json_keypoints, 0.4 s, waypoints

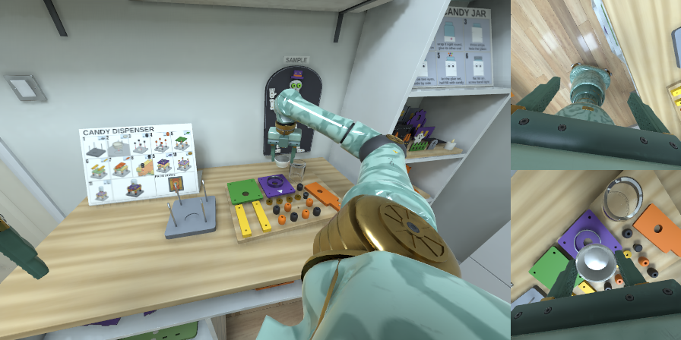R 349 -636 167, 4 -13 -99, -95 -30 0, 61. L 412 18 285, 0 0 -100, 0 -100 0, 110. Base. Head -60 32. Camera 144 -78 478, 43 -73 -53, -86 -51 0
{"right": {"points": [344.5, -620.7, 285.7, 388.0, -624.1, 166.8, 310.9, -648.4, 166.7]}, "left": {"points": [411.8, 17.6, 405.1, 411.8, -47.2, 285.0, 411.7, 82.8, 285.2]}, "base": [0.0, 0.0, 0.000], "head": [-1.039, 0.555]}

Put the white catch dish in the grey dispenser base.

{"right": {"points": [377.6, -557.5, 284.5, 419.7, -547.1, 166.0, 356.5, -592.8, 165.2]}, "left": {"points": [412.0, 17.8, 405.0, 412.0, -47.1, 284.9, 411.9, 82.9, 285.0]}}
